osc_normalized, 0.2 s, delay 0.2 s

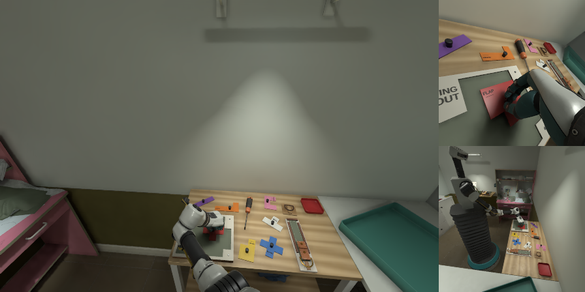R 547 -302 38, 6 -3 -100, 8 -100 3, 8, tips 15 34 125, 24 56 126, 6 58 126, -10 42 60, -22 40 54. Base. Head -31 29. Camera 71 -50 777, 75 -45 -48, -52 -86 0

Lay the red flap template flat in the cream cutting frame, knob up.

[-0.002, -0.003, -0.007, 0.000, 0.000, 0.000, 1.00, -0.006, 0.001, 0.002, 0.000, 0.000, 0.000, 0.000, 0.000, 0.000, 0.000, -0.007, 0.007, 0.000, 0.000, 0.000, 0.000, 0.000, 0.000, 0.000, 0.000]
